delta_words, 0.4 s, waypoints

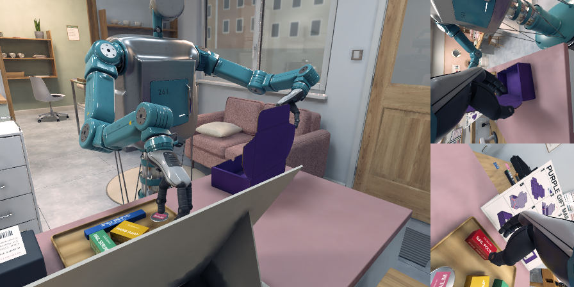R -93 334 526, -17 97 -18, 67 -2 -74, 51, tips 15 14 124, 21 80 126, 4 80 125. L 278 245 996, 9 82 -56, 99 -4 11, 36, tips 15 -21 124, 21 -73 125, 4 -73 125. Base. Camera 1223, 1 31 95, 100 -2 0

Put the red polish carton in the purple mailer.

R left 2 down 59 tipaway 1 cw 1 tipleft 1 open 1t500500500i500500500m500500500 L left 1 away 1 open 1t500499500i500499500m500500500 B500500500
